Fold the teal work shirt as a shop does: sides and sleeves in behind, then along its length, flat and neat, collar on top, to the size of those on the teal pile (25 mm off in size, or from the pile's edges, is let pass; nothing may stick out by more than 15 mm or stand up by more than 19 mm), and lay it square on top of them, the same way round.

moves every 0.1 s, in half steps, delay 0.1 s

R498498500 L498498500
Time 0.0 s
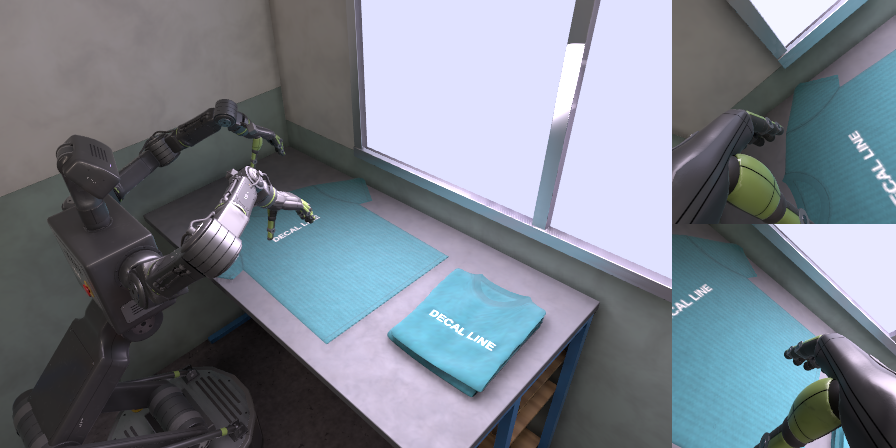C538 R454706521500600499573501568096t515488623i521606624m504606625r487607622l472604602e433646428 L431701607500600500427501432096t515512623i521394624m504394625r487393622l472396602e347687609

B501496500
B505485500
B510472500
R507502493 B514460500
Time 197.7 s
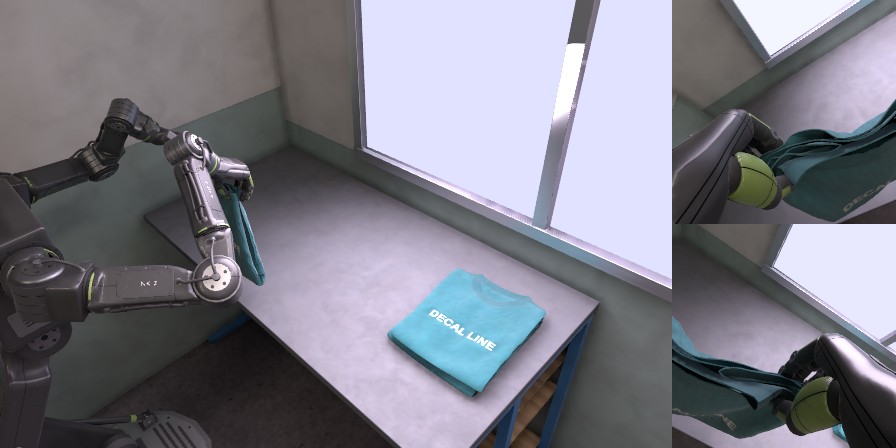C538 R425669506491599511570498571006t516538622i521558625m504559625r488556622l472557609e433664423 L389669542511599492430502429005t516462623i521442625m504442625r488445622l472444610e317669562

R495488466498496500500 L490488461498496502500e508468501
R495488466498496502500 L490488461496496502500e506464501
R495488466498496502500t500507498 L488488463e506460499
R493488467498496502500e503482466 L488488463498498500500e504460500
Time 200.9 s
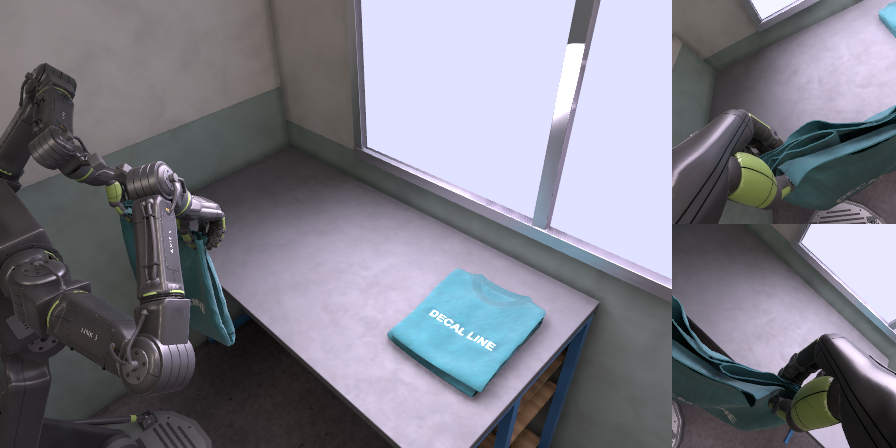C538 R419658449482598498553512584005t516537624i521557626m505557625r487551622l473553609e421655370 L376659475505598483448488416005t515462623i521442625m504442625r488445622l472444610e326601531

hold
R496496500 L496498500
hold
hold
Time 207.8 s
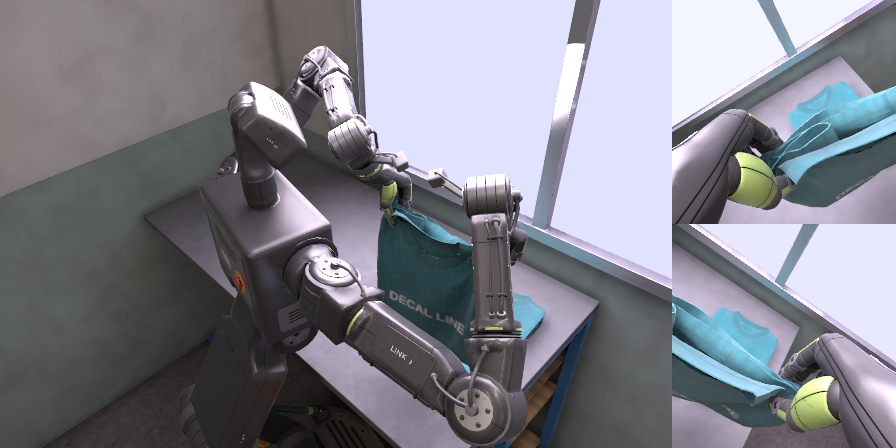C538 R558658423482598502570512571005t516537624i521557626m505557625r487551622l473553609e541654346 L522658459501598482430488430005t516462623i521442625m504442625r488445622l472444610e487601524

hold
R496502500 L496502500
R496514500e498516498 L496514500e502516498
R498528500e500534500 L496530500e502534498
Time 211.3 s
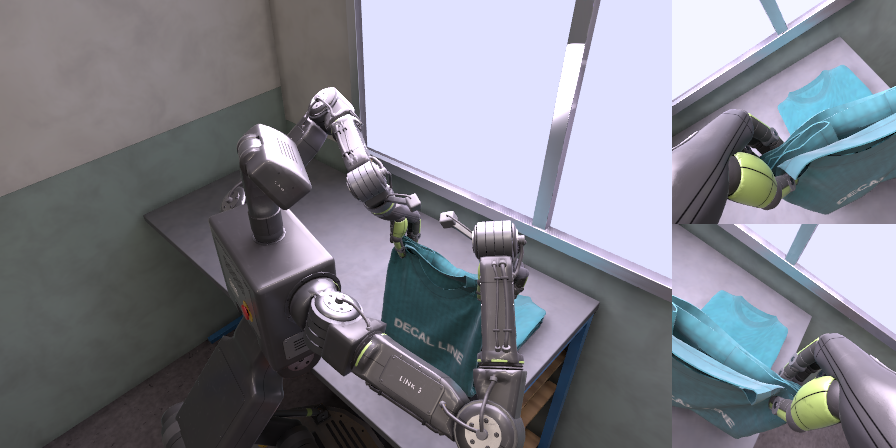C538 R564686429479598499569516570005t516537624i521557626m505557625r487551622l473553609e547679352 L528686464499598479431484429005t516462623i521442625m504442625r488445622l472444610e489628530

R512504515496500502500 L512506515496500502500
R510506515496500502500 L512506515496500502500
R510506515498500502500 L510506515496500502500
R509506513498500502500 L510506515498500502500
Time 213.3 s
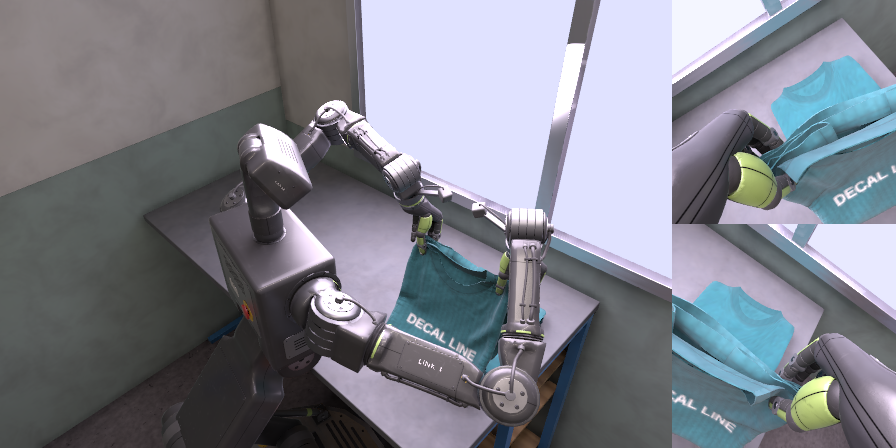C538 R578697442469594489567530568005t516537624i521557626m505557625r487551622l473553609e559685370 L541697478488594469433469432005t516462623i521442625m504442625r488445622l472444610e490641543

R507510511498500500500 L507510511496500500500
R507510511498500502500 L507510511496500502500
R507510511498500502500 L507512511
R507510509 L507510509
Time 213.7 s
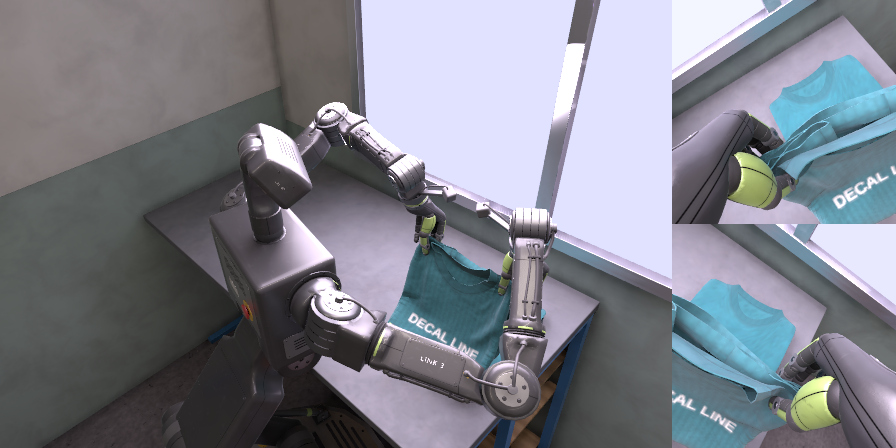C538 R580700445467594487566533567005t516537624i521557626m505557625r487551622l473553609e560686373 L543700480487593467434467433005t516462623i521442625m504442625r488445622l472444610e490644544

R505508508498500500500 L505506508498500500500
R503504506 L503504506
R500502504 L501504506
hold
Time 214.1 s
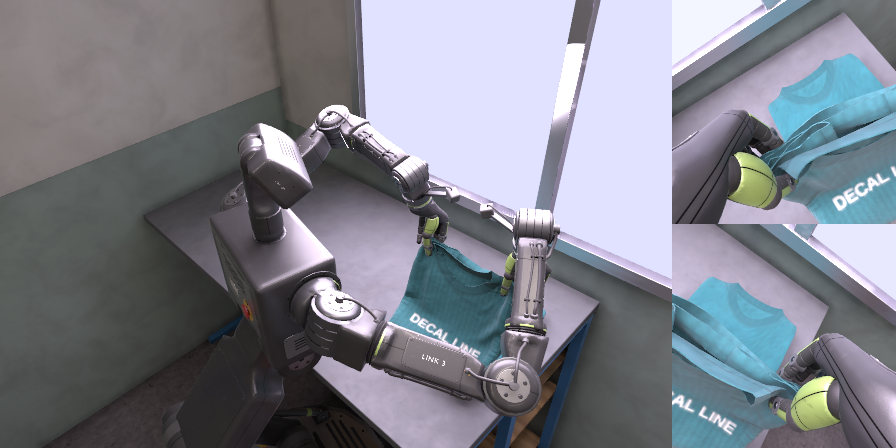C538 R582702446466593486566534567005t516537624i521557626m505557625r487551622l473553609e561686375 L545702482487593466434466433005t516462623i521442625m504442625r488445622l472444610e491646545

R496498502
hold
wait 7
R498498502 L498498502500500502500
R500498504498500502500 L501498506
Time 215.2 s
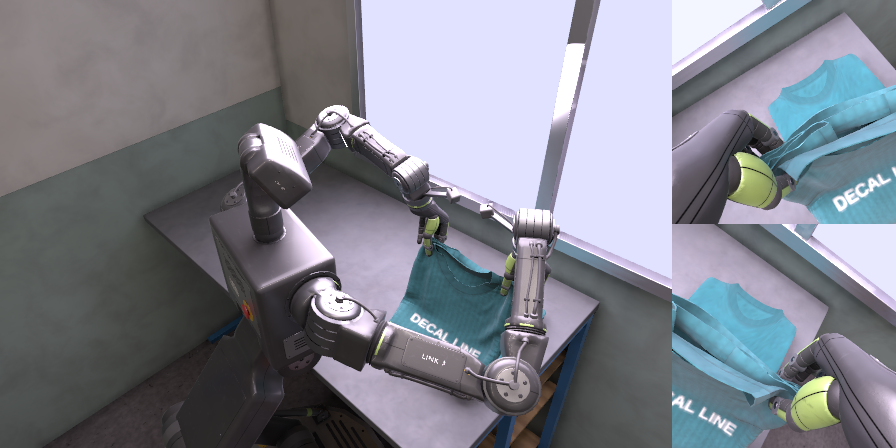C538 R582703447467593486566534567005t516537624i521557626m505557625r487551622l473553609e561687375 L545703482487593466434466433005t516462623i521442625m504442625r488445622l472444610e491646545

R505496508 L503498508498500500500
R505496510 L505498510
R507498511498500500500 L507496511498500500500
R509498513 L509496513498500502500
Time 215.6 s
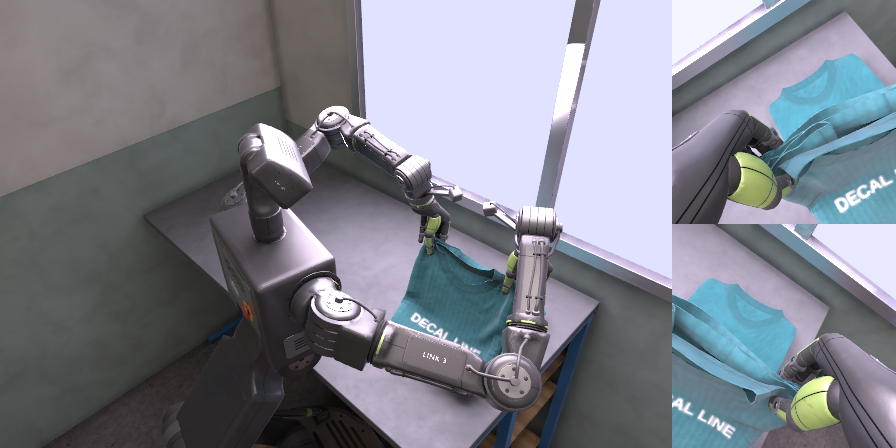C538 R583703448465593485566535567005t516537624i521557626m505557625r487551622l473553609e561686377 L547703484486593465434465433005t516462623i521442625m504442625r488445622l472444610e490647546

R509498513498500502500e505494514 L509498513498500502500
R509496513e505488510 L509498513498500502500
R509496513498500500500e505488512 L510498515
R509496513498500500500e505488514 L509498513498500500500
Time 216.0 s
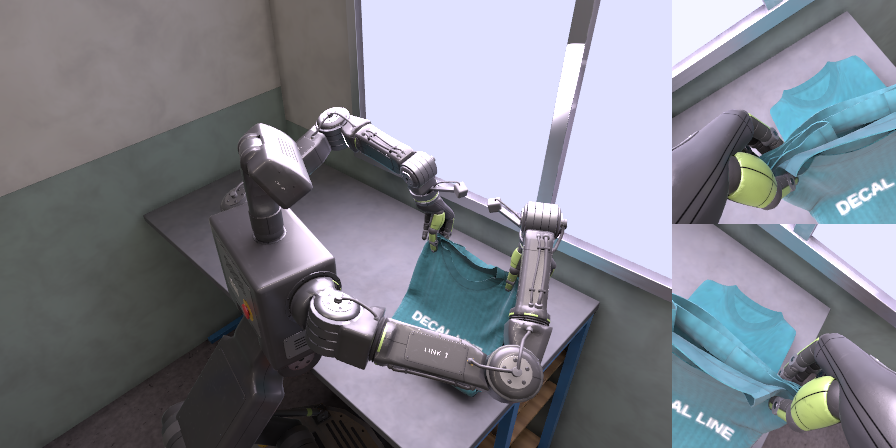C538 R586703451464592484565537566005t516537624i521557626m505557625r487551622l473553609e563685380 L549703486484592464435463434005t516462623i521442625m504442625r488445622l472444610e491648547

R510498515498500502500e506492518 L509498513496500500500
R509498513498500502500e506494519 L509498513
R509498513 L509496513498500502500
R509496513498500500500 L509496513
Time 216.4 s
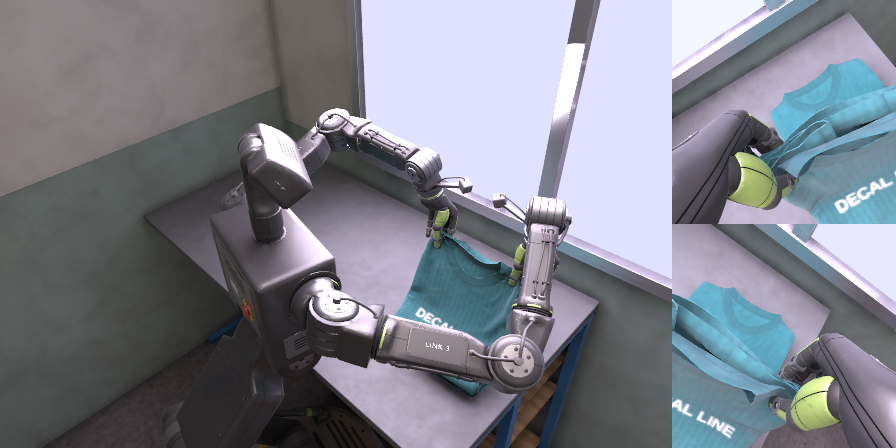C538 R588703454463591482564539566005t516537624i521557626m505557625r487551622l473553609e564683384 L552703489483591463435461434005t516462623i521442625m504442625r488445622l472444610e490649547

R507498511 L507498511498500500500
R505498510498500500500 L505498512498500500500
R505498508 L503498508
R503496506 L503496506
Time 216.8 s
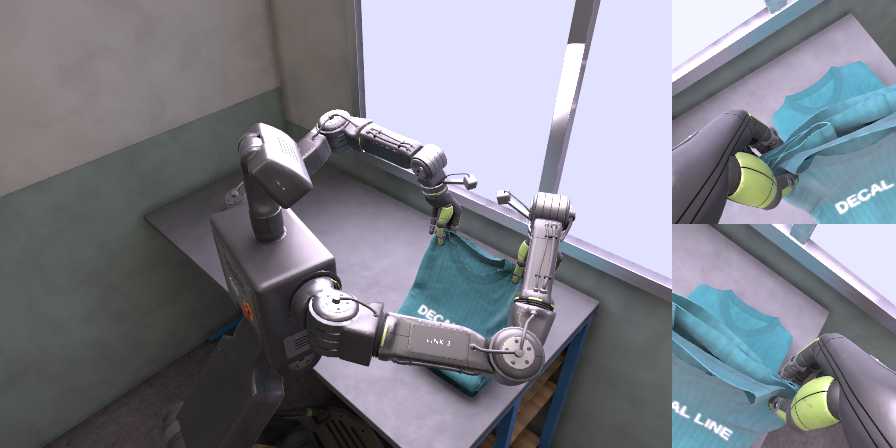C538 R591703456462591481564540565005t516537624i521557626m505557625r487551622l473553609e565682387 L554703492482591461436460435005t516462623i521442625m504442625r488445622l472444610e491650548

R498496502500500500500
hold
hold
L496498500
hold
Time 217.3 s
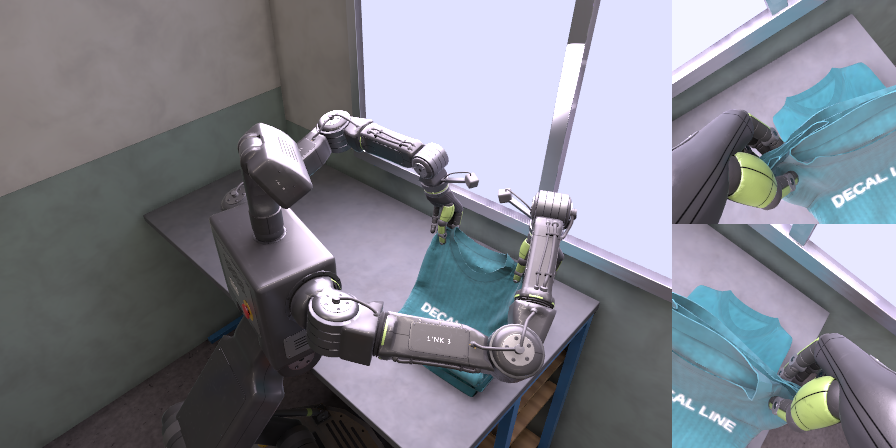C538 R591703456462591481564541565005t516537624i521557626m505557625r487551622l473553609e565682388 L555703492482590461436459435005t516462623i521442625m504442625r488445622l472444610e491650548

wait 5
R500500504 L498500502
R503502506498500502500 L503504506498500502500
R505506508 L505506510
R507508509 L507508509
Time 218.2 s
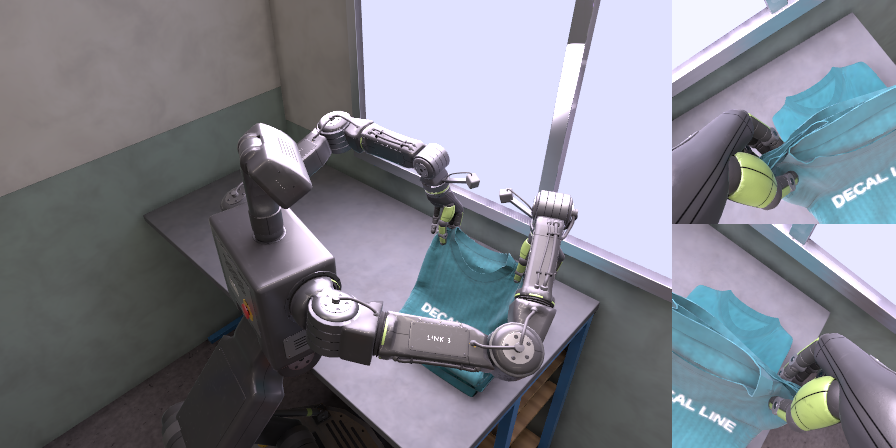C538 R592703457461590480564542565005t516537624i521557626m505557625r487551622l473553609e565682389 L556703493481590461436458435005t516462623i521442625m504442625r488445622l472444610e491651548

R509512513498500500500 L509512511
R511514513 L511516513498500500500
R512516515498500502500 L512516515
R512518515 L512516515498500502500
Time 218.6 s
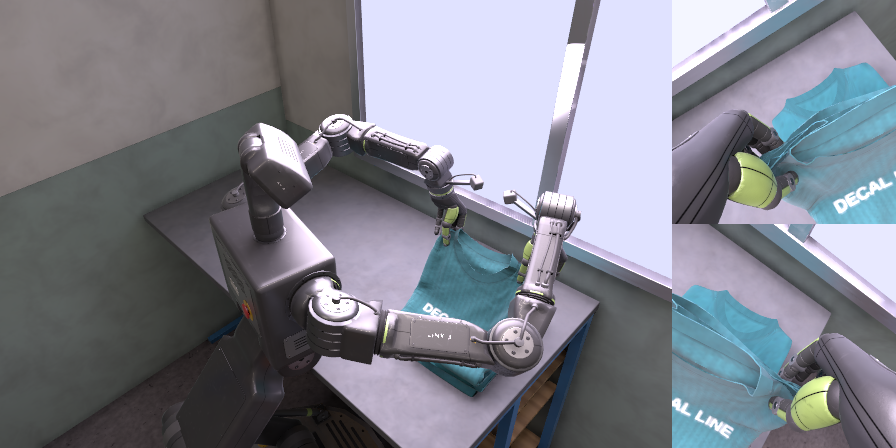C538 R595707460460589479563543564005t516537624i521557626m505557625r487551622l473553609e566683392 L559707495481590460437457436005t516462623i521442625m504442625r488445622l472444610e492653548

R509518513 L510516515498500502500
R509516511498500500500 L509518513
R509516513 L509518513498500500500e504508498
R509518513498500500500 L509518513
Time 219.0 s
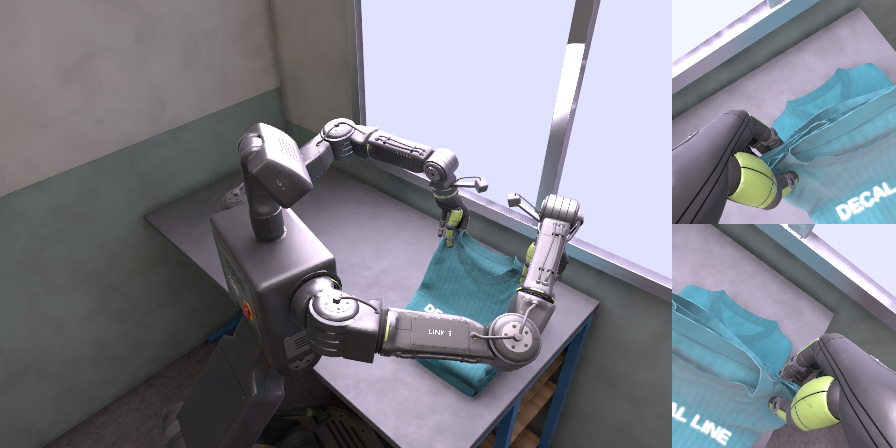C538 R598711462459589478563544564005t516537624i521557626m505557625r487551622l473553609e566684396 L561711498479589459437456436005t516462623i521442625m504442625r488445622l472444610e493656548

R509518511498500502500 L509518513498500500500
R509518513498500502500 L509518513
R509520513 L509520511498500502500
R507520511498500500500 L509520511
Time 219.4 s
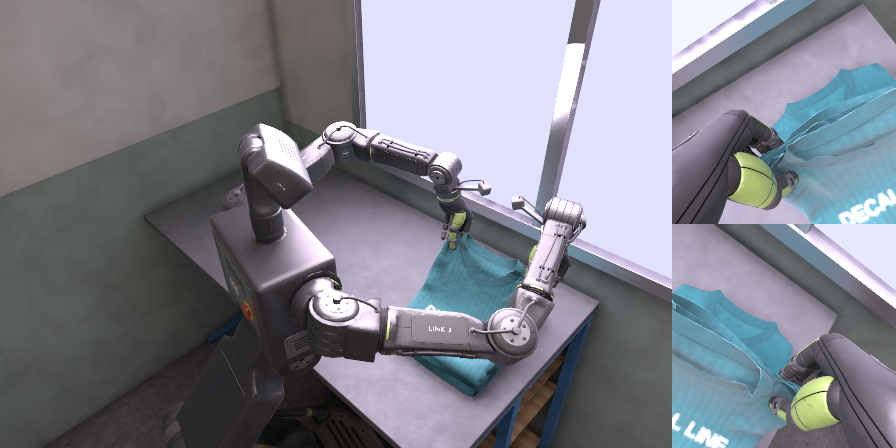C538 R601716465458588477562546563005t516537624i521557626m505557625r487551622l473553609e566685400 L564716501478588458437454437005t516462623i521442625m504442625r488445622l472444610e493659548

R507520511 L507518511498500500500
R507518511498500500500 L507518513498500500500
R505520512 L507520513
R507520509 L507522511
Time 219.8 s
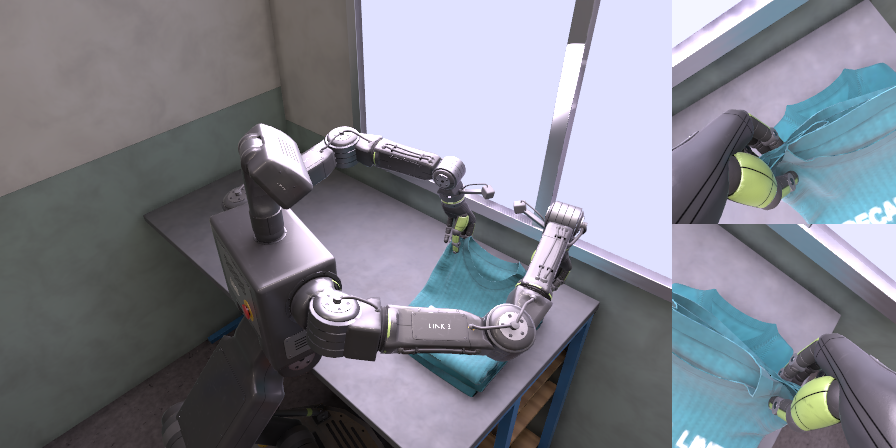C538 R603721468457587476562548563005t516537624i521557626m505556625r487551622l473553609e566686404 L567721503477587457438453437005t516462623i521442625m504442625r488445622l472444610e494662548

R507520509500500500500 L505522510
R505520510 L505520510
R505520510 L505520510
R505522510500500500500 L507522509
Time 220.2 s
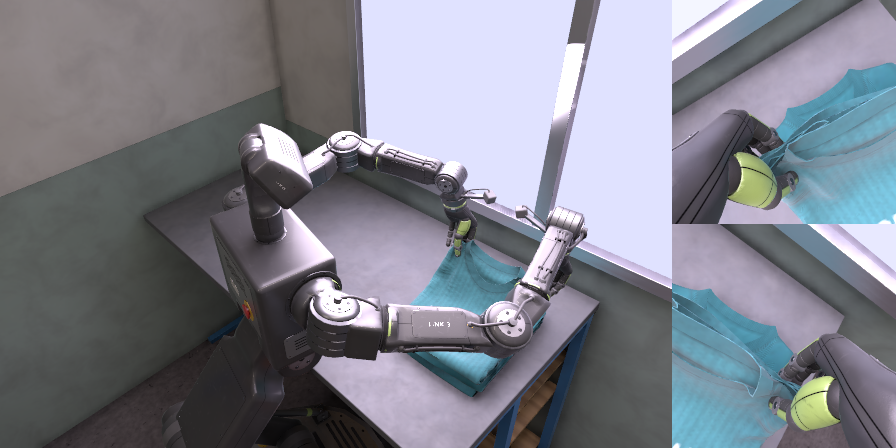C538 R605726470457587476562548563005t516537624i521557626m505556625r487551622l473553609e566688407 L568726505477587457438453438005t516462623i521442625m504442625r488445622l472444610e495665547

R505522510 L507522511
R505522510 L505522510
R505520508 L505522508
R505522508 L505520508
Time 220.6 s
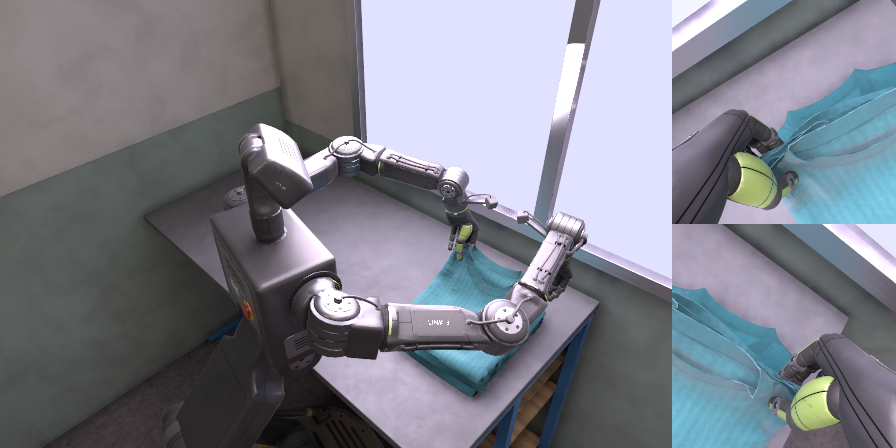C538 R607731472457587476561548563005t516537624i521557626m505556625r487551622l473553609e566689410 L570731507477587457438452438005t516462623i521442625m504442625r488445622l472444610e496669547

R505522508 L503522508
R503522506 L503522508e507510493
R501522506 L503522508
R503522506 L503522508500498500500
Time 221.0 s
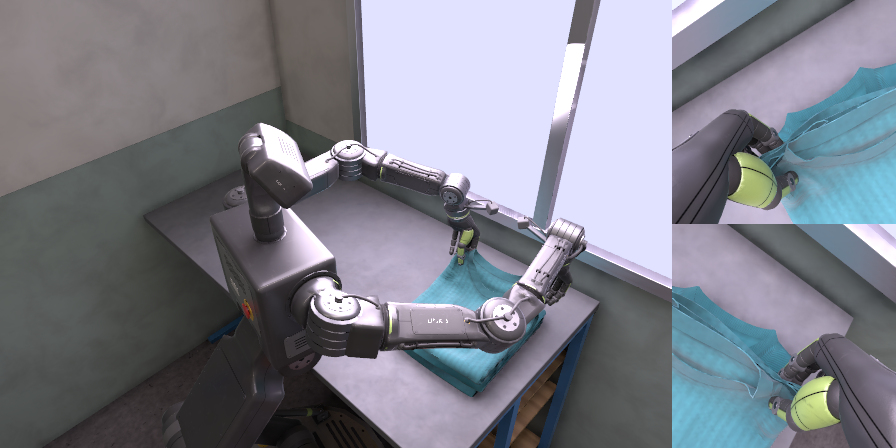C538 R608737473457587476561548563005t516537624i521557626m505556625r487551622l473553609e565691412 L572737509477587457438452438005t516462623i521442625m504442625r488445622l472444610e497672546

R503524506 L503524506
R503524506 L502524504
R500524504 L503524506
R500522504 L501524506
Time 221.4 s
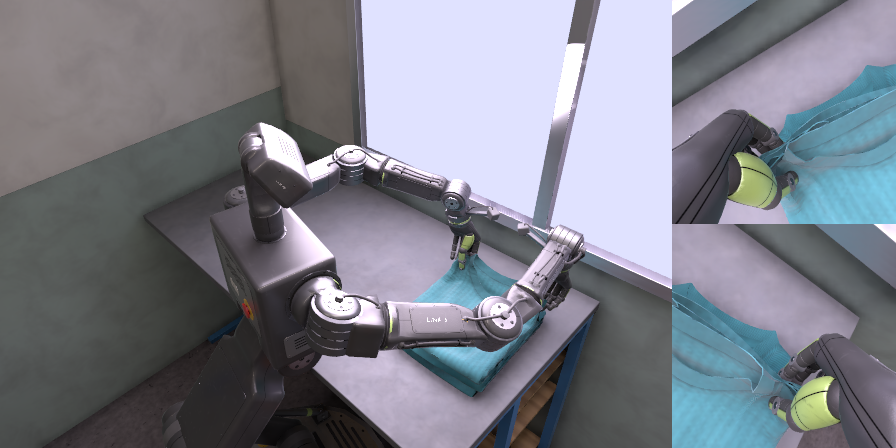C538 R609743474457587476561548563005t516537624i521557626m505556625r487551622l473553609e564693415 L573743510477587456439452437005t515462623i521442625m504442625r488445622l472444610e498675545

R500518504 L500520504
R498514502 L500516502
R498512502 L498512502
R498508502 L498508502
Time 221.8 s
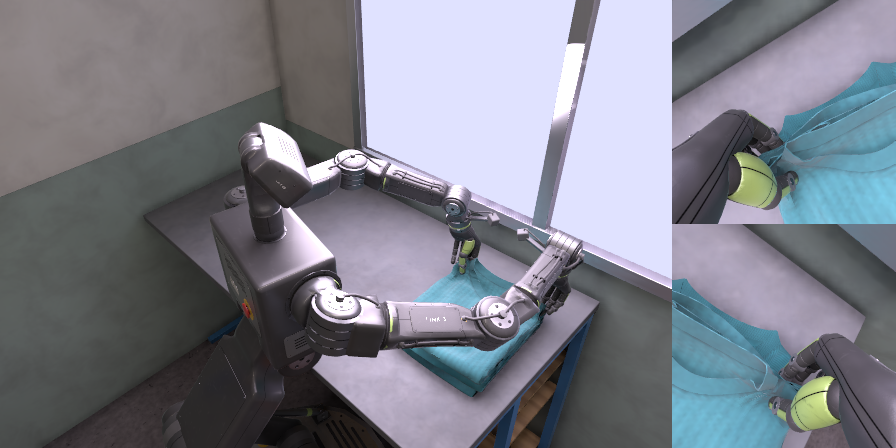C538 R610747475457587476561548563005t516537624i521557625m505556625r487551622l473553609e564694417 L574747510477587456439452437005t515462623i521442625m504442625r488445622l472444610e498678544

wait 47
Li500506498m500503499
Rt500509497i500495498m500499499r500502500l500502500 Lt501494498i500504498m500501499r500499500l500499500
Rt500500499i500502499m499504500r500508500l499507500 Lt500502500i500498500m500497500r500494500l500494500
Rt499493500i500507500m499508500r500513500l500509500 Lt500509501i500494500m500494500r500492499l499490500
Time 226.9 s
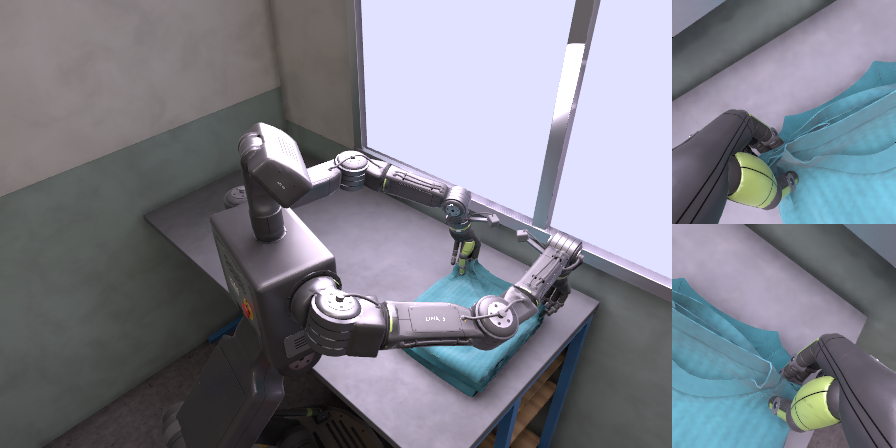C538 R610748475457587476561548563005t516537624i521557625m505557625r487552622l473553609e563695417 L574748511477587456439452437005t516462623i521442625m504441625r488445622l472443610e498679544

Rt499491500i500508500m500507500l500511500 Lt499510501i500493500m500494500r500492499l501491500
Rt499491500i500507500m500505500r500507500l500508500 Lt499509501r500494500l501494499
Rt500496500i500503500l500506500 Lt500503501
Ll500499500
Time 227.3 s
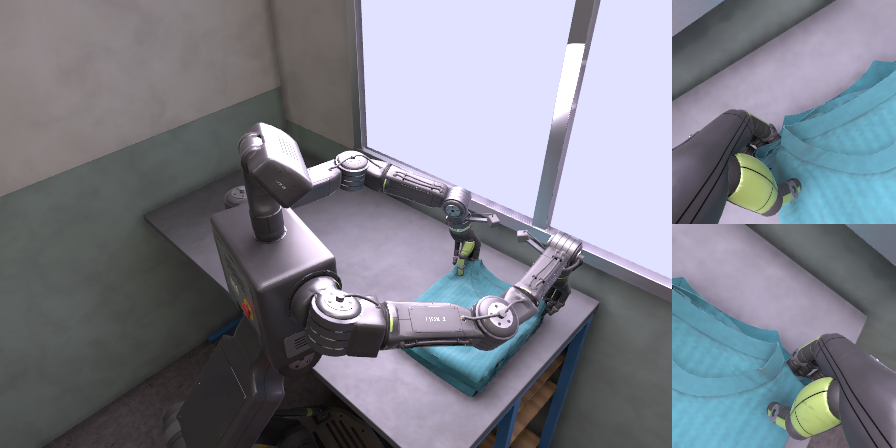C538 R610748475457587476561548563021t515529624i521565625m504565625r487564622l472565609e563695417 L574748511477587456439452437021t515471624i521435625m504435625r488436621l472433609e498679544

Rt500499500i500501500m500501500r500502500l500503500 Lt500501500i500499500m500499500r500498500l500498500
L498496502r500498500
R500496502t500496500i500504500m500504500r500505500l500504500 L500496504502500498500t500503500i500497501m500497501r500496500l500496500
R503494506502500498500m500504500l500504500 L503494506t500504500i500496501m500496501r500496500l500496500
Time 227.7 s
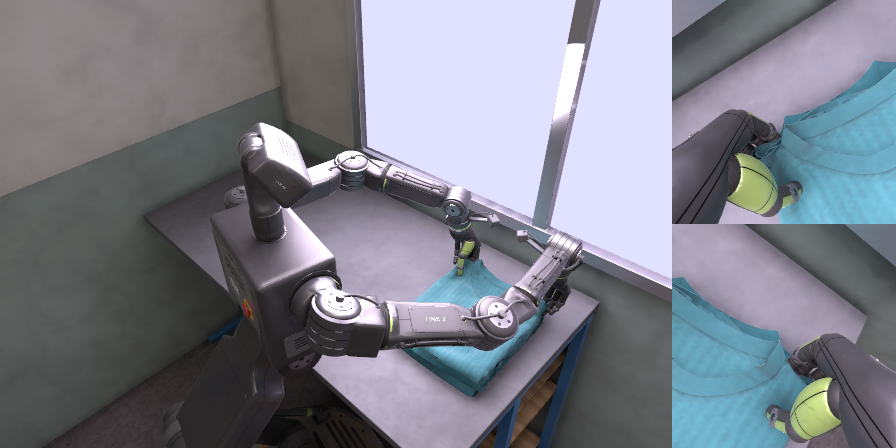C538 R610748475457587476561548563025t515527624i521567625m504567625r487567622l472570609e563695417 L574748511477587456439452437025t515473625i521433625m504434625r488433622l473431609e498679544

R503492510504500496500t500496500i500504500m500505500r500504500l500504500 L505494508504500496500i500497500m500496500
R505492512505500493500t500492500i500508500m500508500r500508500l500508500 L507492509506500495500t500509500i500492500m500491500r500492500l500492500
R509490513507500493500t500496500i500504500m500504500r500504500l500504500 L507492511506500495500t500502500i500498500m500498500r500498500l500498500
R509492511506500495500t500490500i500509500m500509500r500509500l501509500 L509492513505500493500t500510500i500490500m500490500r500490500l500490500
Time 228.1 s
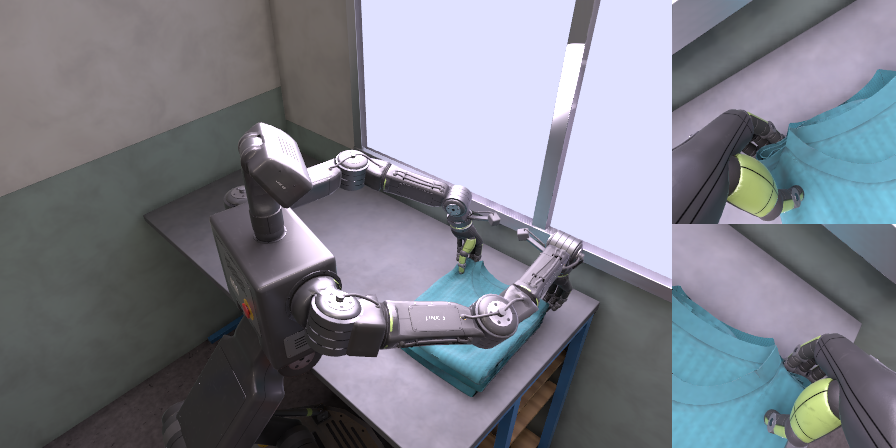C538 R612747477460589479563544564040t515520624i521574625m504574625r487575622l472577609e563694418 L576747513480589459437456436038t515480625i521426626m504426626r487426622l472424609e498678544

R509494513505500493500t500496500i500503500m500503500r500503500l501503500 L509494513507500493500t500502500i500498500m500498500r500498500l500498500
R509494513507500493500t500493500i500507500m500507500r500507500l500506500 L509496513507500493500t500508500i500492500m500492500r500492500l500492500
R507496511507500493500t500497500i500503500m500503500r500503500l500502500 L509498511507500493500t500502500i500498500m500499500r500498500l500499500
R507496511507500491500t500496500i500504500m500504500r500504500l500504500 L507498511507500491500t500506500i500495500m500495500r500495500l500496500e504494498
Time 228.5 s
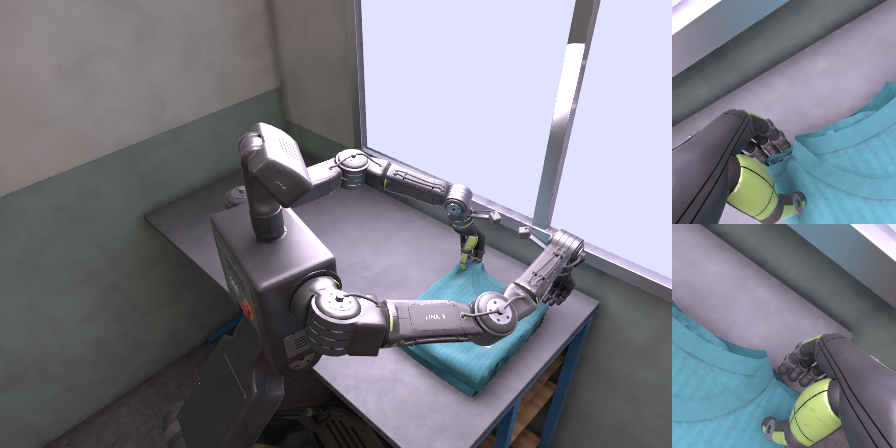C538 R615747480464592483565538566053t515513624i521581625m504581625r487582622l472584609e563694419 L579747516484592464435462434051t515486625i521420626m504420626r487420622l472417609e499677544

R507496509509500491500t500497500e503500494 L507496511507500491500t500502500i500498500m500498500r500498500
R507496509509500491500i500502500m500502500l500502500 L507496511509500491500t500503500i500497500m500497500r500497500l500497500
R507494509509500491500 L507496509509500491500
R505498510509500491500 L505498510507500491500
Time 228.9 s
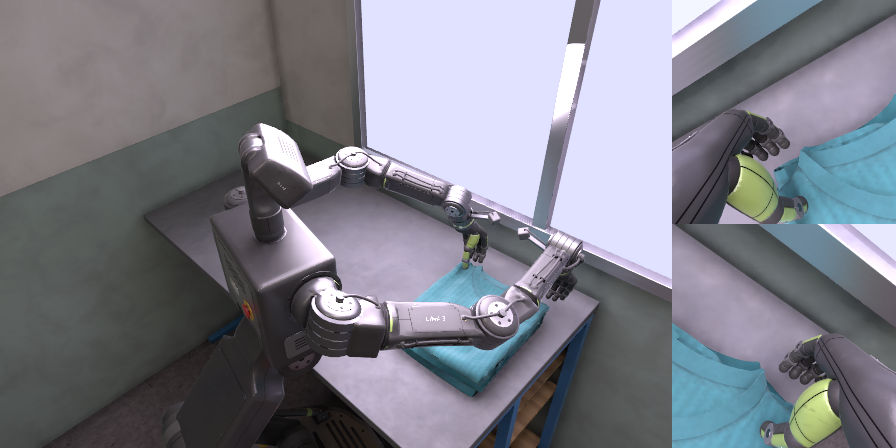C538 R618746483470595489567529569059t515510624i521584625m504584625r487584622l472587609e564694417 L582747518490595470433471432058t515489625i521417626m504417626r487416622l472414609e498675544

R507498509509500491500 L505496512509500491500
R507498511509500491500 L507496511509500491500
R507496511509502491500 L509496511509500491500
R505494510509502491500 L507496511509500491500
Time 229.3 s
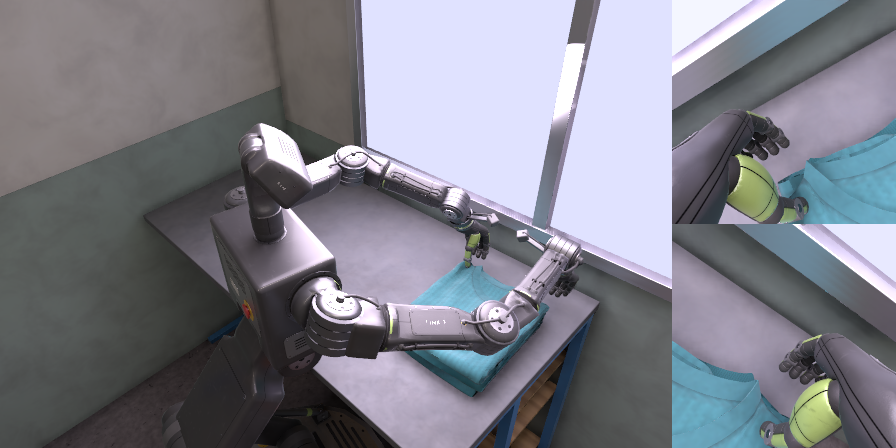C538 R620747485476597496568520570060t515510624i521584625m504584625r487584622l472587609e563696415 L584746521496597476431480430059t514490625i521416626m504416626r487416622l472414609e498675544

R505494508507500491500 L505496510509500493500
R502494504505500493500 L501494506507500493500
R498494502506500495500 L498494502
R496490500 L498490502504500498500
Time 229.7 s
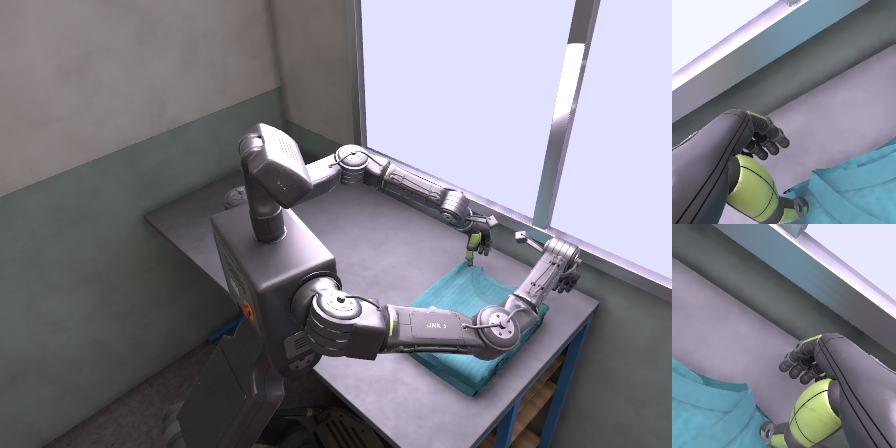C538 R622746487482598501570512571060t515510624i521584625m504584625r487584622l472587609e563698413 L586746522502598482430488429059t514490625i521416626m504416626r487416622l472414609e498674544

R496482500502500498500 L496484500504500498500
R496476498502500498500 L496478496502500498500
R496474496502500498500 L494474499
R496472496502500498500 L494472499502500498500
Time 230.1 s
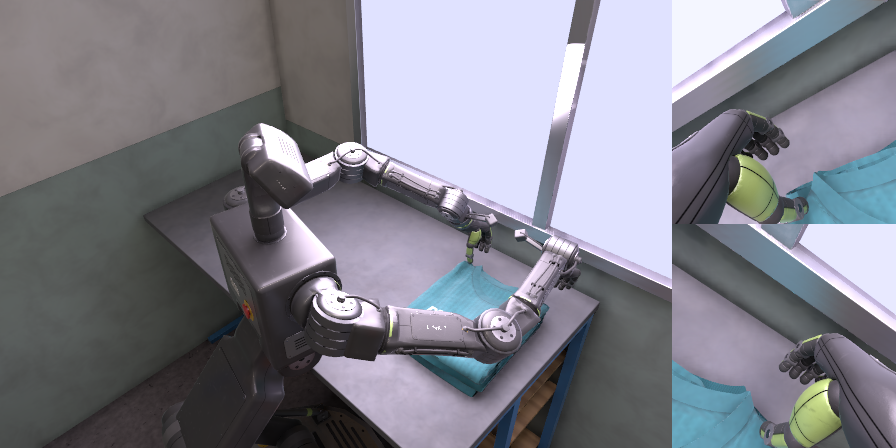C538 R622743487483599503570510571060t515510624i521584625m504584625r487584622l472587609e563697411 L586742522503599483430490429059t515490625i521416626m504416626r487416622l472414609e498672545

R494472499 L494474499
R494476499502500498500 L494476497
R494478497 L494478497500500498500
R494480497502500498500 L496480496502500498500
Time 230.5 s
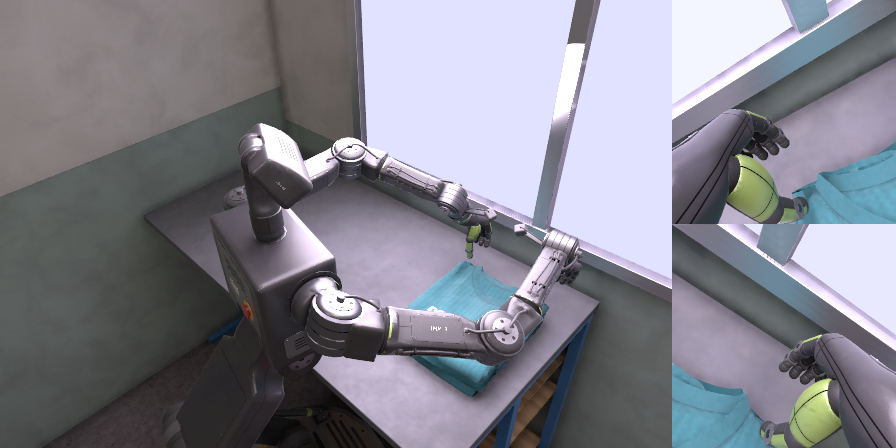C538 R621737486485599504570508571060t515510624i521584625m504584625r487584622l472587609e564696409 L585737522504599484430492429059t515490625i521416626m504416626r487416622l472414609e497670546

R494478497 L494480497e502482496
R493480495502500500500 L491480495502500498500e500482498
R491480495 L491480495
R489480495502500498500 L491482495502500498500
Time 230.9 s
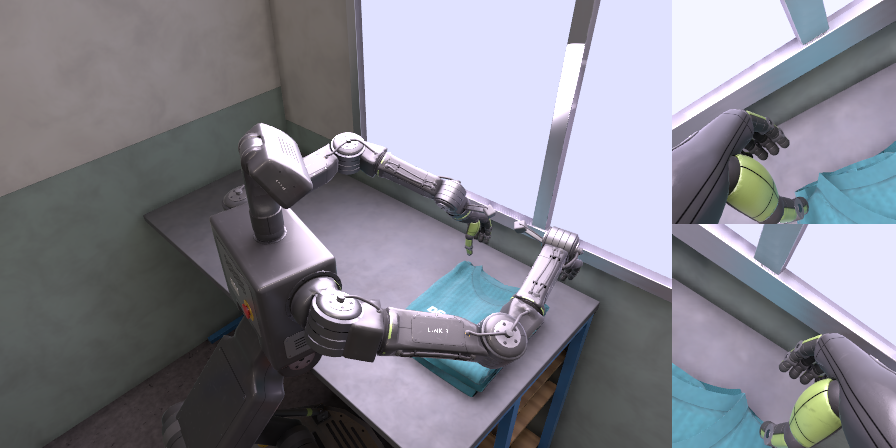C538 R621734485485599505570507571060t515510624i521584625m504584625r487584622l472587609e564695407 L584733521506599486430494429059t515490625i521416626m504416626r487416622l472414609e496666546

R489480495 L491482493
R489482491502500498500 L489482493502500498500
R489482491 L489482493
R489482491502500498500 L487482491502500500500
